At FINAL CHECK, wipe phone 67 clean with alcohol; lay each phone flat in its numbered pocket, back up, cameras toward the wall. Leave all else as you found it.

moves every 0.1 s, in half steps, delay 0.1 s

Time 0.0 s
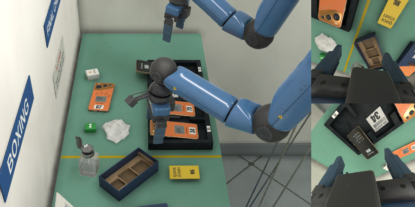C539 R520733634491599505452500412094e586702586 L503751525491599506520508402094e576701478

hold
R500504500 L500506500
R500518500e500518500 L500520500e500518500
R500536500e500536500 L500534500e500536500
R500544500e500544500 L500542500e500544500
R500542500e500542500 L500544500e500542500
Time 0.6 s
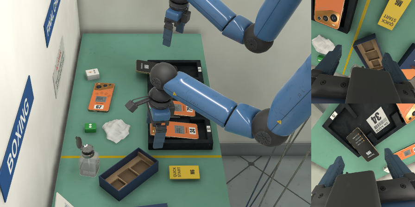C539 R520739634491599505452500412094e586706585 L504757525491599506520508402094e576704478

R500536500e500540500 L500538500e500540500
R500522500e498530502 L502522500e500532500
hold
hold
hold
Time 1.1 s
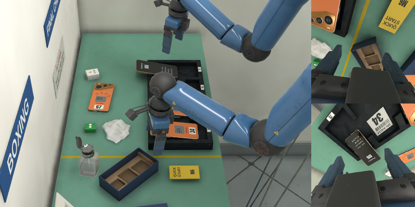C539 R520746634491599506452500412094e586715586 L503763525491599506520508402094e576713478

hold
hold
R501502490502486500500 L499498490502484500500
R504502478502468500500 L500496478502466500500
R505502463504450500500 L503494466504446502500
R506502451506434502500 L504490456506432502500
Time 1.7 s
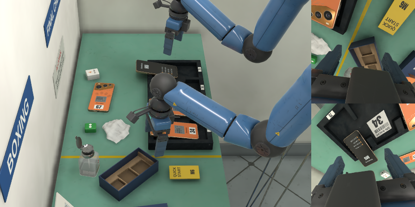C539 R520746632490599505463501407094e587715584 L504763523490599506532509406094e577714477

R506502445506428502500 L504490452506426502500
R508504447506428502500 L504490452506424502500
R506506449506428502500 L504492454508424501500
R506504449508428501500 L502492454508424503500
R506504447508428501500 L502490454508426503500
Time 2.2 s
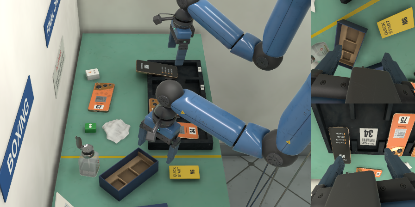C539 R522747618486599504528508404094e594717577 L505761510485599504585515449094e583716471

R506504447508428501500 L504490454510426503500
R506504449508428501500 L504490454510426503500
R506504449510428501500 L504492452510424503500
R506504447510428503500 L502492452512426505500
R506504447510428503500 L502490454512426505500
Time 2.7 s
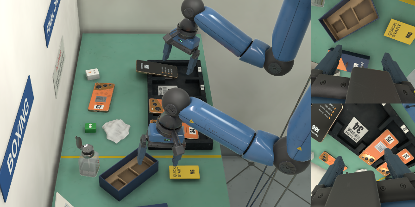C539 R524748604483599502583515446094e602718572 L506758497480598500596519520094e589718467

R506504449510430503500 L504490454512426505500
R506504449510430503500 L504490454514426505500
R506504447512428503500 L504490454515426507500
R506502447512428503500 L504490454515426507500
R506504449512430505500 L502490454517426507500
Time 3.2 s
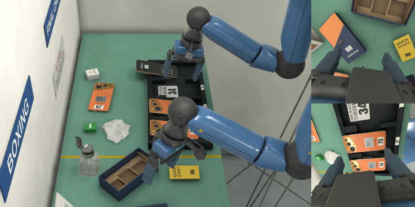C539 R525749589479598500597521513094e610719568 L507755484476597498558516580094e595718463

R506504449512430505500 L502492452517428507500
R508504447514430505500 L502490454517430509500
R506504447514428505500 L505492457515434507500
R506504449514428505500 L504494470510452505500
R506502449515430507500 L501496482506470504500
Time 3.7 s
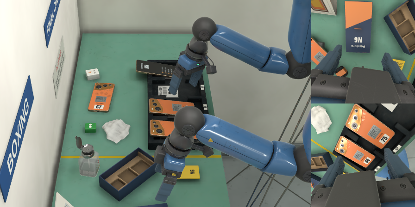C539 R527751574476597498565518574094e617718568 L507753471472596495493503600094e600719462

R506502449517430507500 L499498490504486502500
R506504449517430507500
R506504449515434507500 L502500500500500500500
R504504456514440505500
R503502468510454503500 L500498502
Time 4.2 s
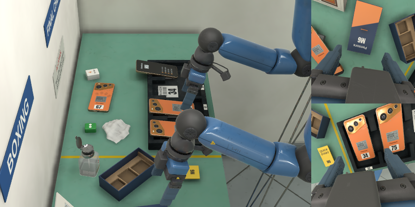C539 R529751562473596496510507599094e621718570 L507752468471595494479500598094e601719462

R502500480506472504500
R501500490502488502500
L500500500
R500500500
hold
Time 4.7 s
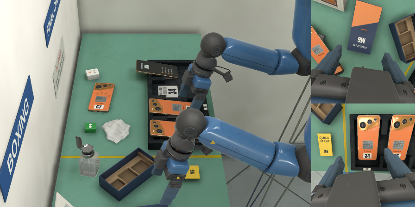C539 R529752555471596494479500598094e622718571 L508752469471595494479500598094e601719462

R500500500500500500500
B502494498
B507485494
R500500504 B512473490
B516463486
B519455483
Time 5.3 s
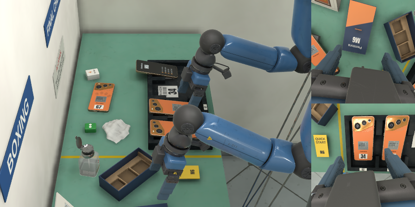C539 R528751561471596495481499598094e621717578 L505752475470595495481499598094e597719468

B522449481
B524444479
B524442478
B524442478
B523444478
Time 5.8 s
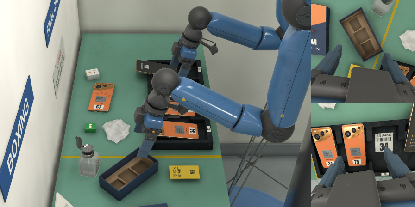C539 R521752600471596497488500599094e615717608 L492752516470595497488500599094e584719500

B522448480
B519454482
B516462485
B513471488
B509481493
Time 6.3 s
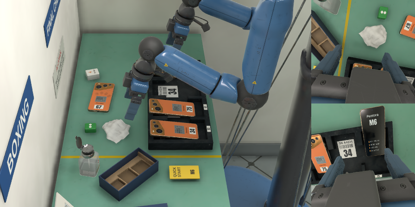C539 R518752634471596498495500600094e613717636 L483752552470595498495500600094e573719531

B504492497
hold
hold
hold
hold
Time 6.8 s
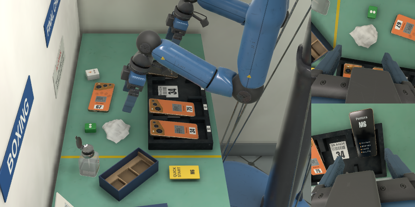C539 R518752642471596499497500600094e612717641 L481752561470595499497500600094e572719537

hold
L493520509500502500460 B500500500
L487544507500502500460
L480564506500502500460
L476572506500504500500
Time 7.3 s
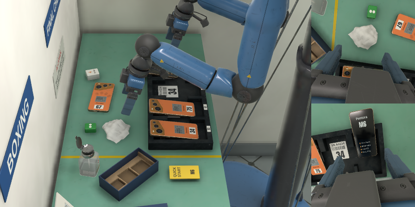C539 R518752642471596499497500600094e612717641 L480756562470595500498500600094e571719537

L477570508
L480564506498500502465
L486546503
L492528501
L496512498
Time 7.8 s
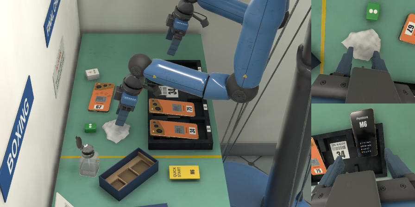C539 R518752642471596499497500600094e612717641 L474775563470595499499501600044e568718538

hold
hold
hold
L498506500
L496516500
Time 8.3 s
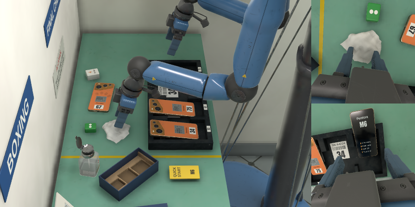C539 R518752642471596499497500600094e612717641 L474777563470595499499501600044e567718538

L492526501502500500500
L488534499
L490536499
L492530499
L496520500
